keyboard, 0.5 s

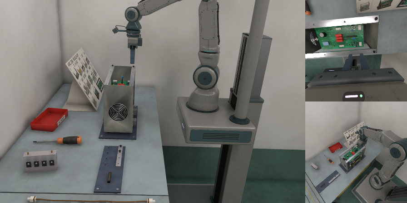R -83 338 1363, 0 100 0, -5 0 100, 22. Base. Camera 639, 2 38 93, 100 -6 0

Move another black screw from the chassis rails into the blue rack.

> d2 f5 w48
